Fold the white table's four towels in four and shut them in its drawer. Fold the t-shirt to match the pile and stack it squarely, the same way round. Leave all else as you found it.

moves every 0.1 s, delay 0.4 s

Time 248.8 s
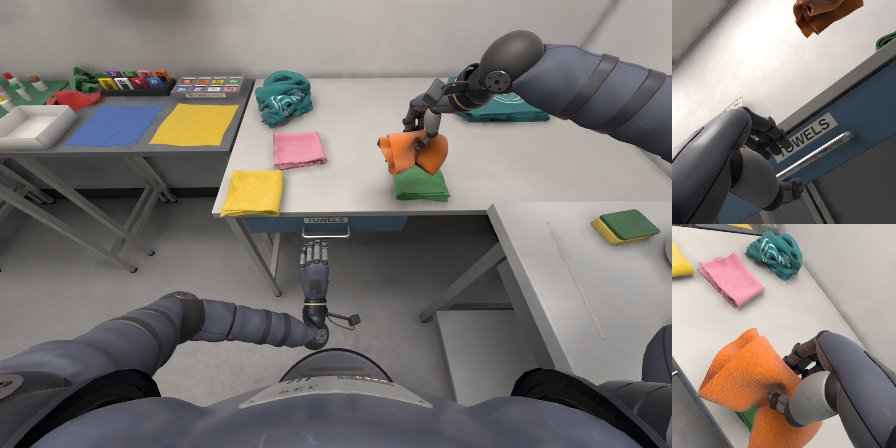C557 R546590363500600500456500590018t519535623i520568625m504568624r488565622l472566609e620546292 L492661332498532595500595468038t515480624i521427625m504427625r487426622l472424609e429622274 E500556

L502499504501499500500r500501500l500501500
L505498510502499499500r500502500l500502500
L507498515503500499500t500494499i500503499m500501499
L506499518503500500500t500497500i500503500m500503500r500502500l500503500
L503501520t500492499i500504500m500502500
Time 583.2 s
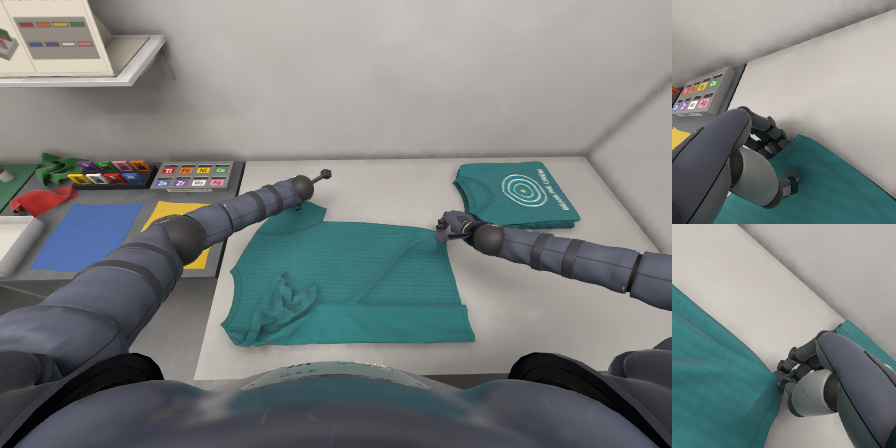C559 R585671345500600508497492600000t516553618i522561626m503554624r488551622l472553609e631579268 L464677376500600500564500423020t516464621i521432624m504427624r487427622l473424610e430601299 E500558

L501500499t499502502r500506500l500506500
Lt499505503i500506499m500501501r500505500l500505500
L501500499
L501500498t499503502m500501500
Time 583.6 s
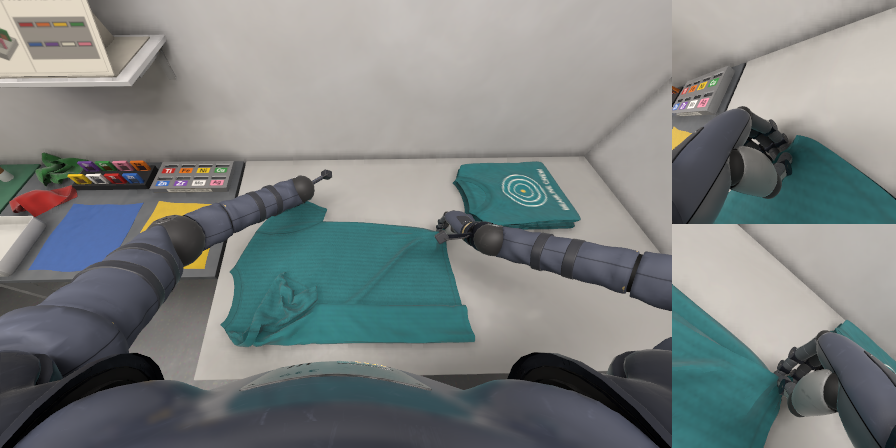C559 R585671345500600508497492600000t516553618i522561626m503554624r488551622l472553609e631579268 L464677375500600500564500423000t518450616i521437624m504438623r487434622l473432610e430601299 E500558

Lt501492498i499508498m500504499r500502500l500502500
L500500499t501487495i499510497m500505499
L501500499t503477487i499516493m500508497r500502500
L501501499t504476486i500518493m501508497r500502500l500502500
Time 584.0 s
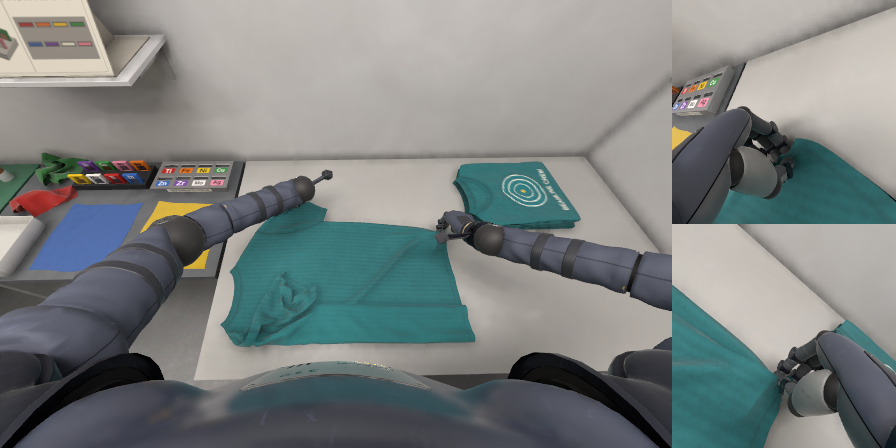C559 R586671345500600508497492600000t516553618i522561626m503554624r488551622l472553609e631579268 L465677375500600500564500423000t517455620i521440624m504439624r487440622l473438610e430601299 E500558

L501501499t504473484i500520492m501509497r500502500
L501500498t504473484i499521491m501508497l500502500
Lt504474484i497522491m500509497r500502500l500502500
Lt504474484m500510496r500503500l500503500
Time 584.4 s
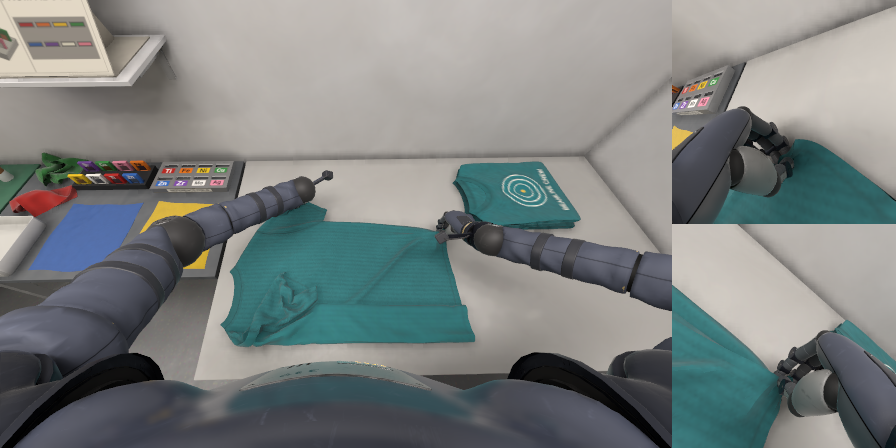C559 R585671345500600508497492600000t516553618i522561626m503554624r488551622l472553609e631579268 L465677374500600500564500423000t516453620i520440624m504442623r487442622l473440610e430601299 E500558

L500501500i495523490
Li491519492m501509496r500502500l500502500
Lt504478486m501510496r500502500l500502500
hold
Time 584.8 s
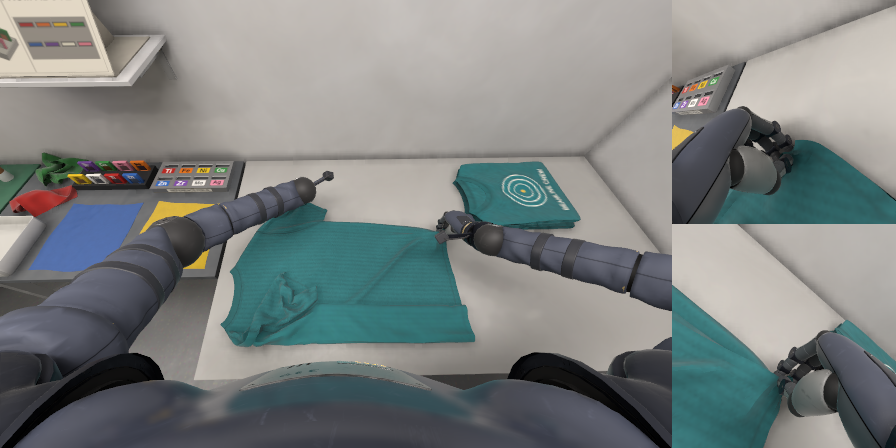C559 R585671345500600508497492600000t516553618i522561626m503554624r488551622l472553609e631579268 L465677374500600500564500423000t517449618i527442625m504443624r487444622l473442610e430601298 E500558

hold
Lt504477485i490518492m501511495r500502500l500501500
hold
Li491520491
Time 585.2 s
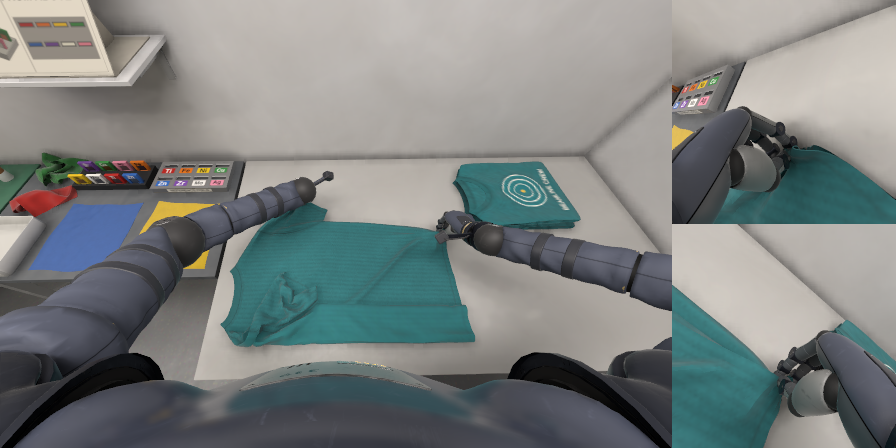C559 R585671345500600508497492600000t516553618i522561626m503554624r488551622l472553609e631579268 L465677374500600500564500423000t517445618i530445624m504444624r487447622l473445610e430601298 E500558

Li496525488
hold
Lm501513494l500501500
hold
hold
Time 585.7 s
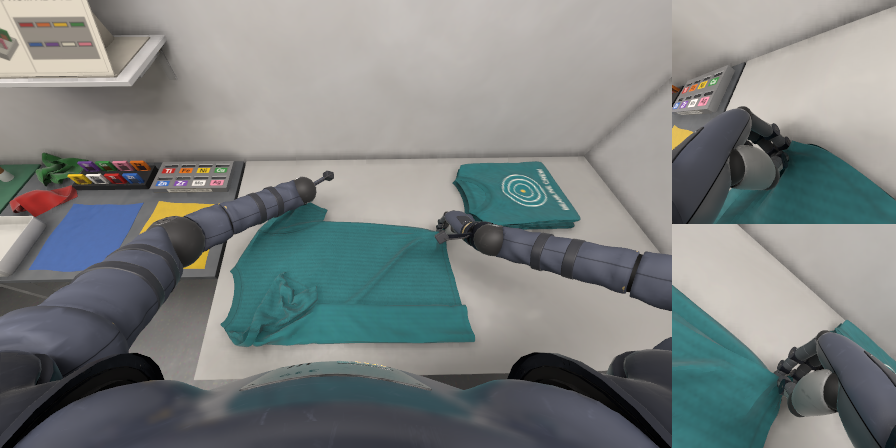C559 R585671345500600508497492600000t516553618i522561626m503554624r488551622l472553609e631579268 L466677374500600500564500423000t515444617i523441626m504443625r487449622l473446610e430601299 E500558

hold
hold
hold
hold
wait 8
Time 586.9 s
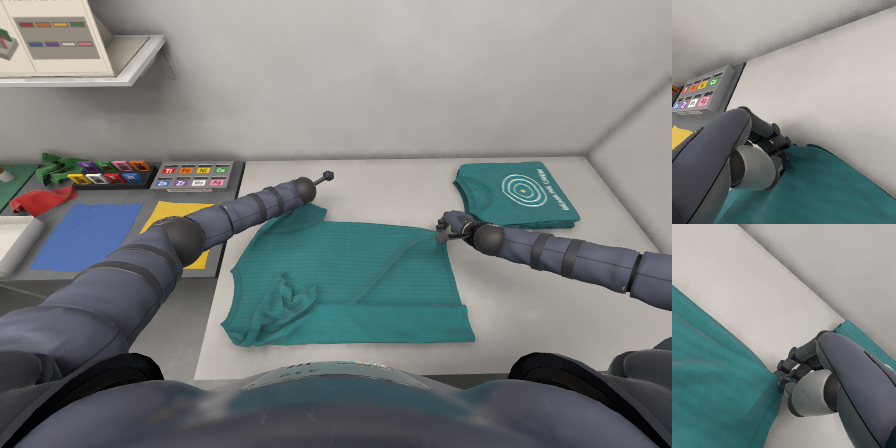C559 R585671345500600508497492600000t516553618i522561626m503554624r488551622l472553609e631579268 L466677374500600500564500423000t515444617i523441626m503443625r487449622l473447610e430601298 E500558

R500499499 L499496497500502500500
R500498499501500500500 L499490495500504500500
R500496499 L498483493501505501500
R499495498 L499479490501506501500
R500495498 L498478489501507501500
R500495499501500500500 L498479489501507501500
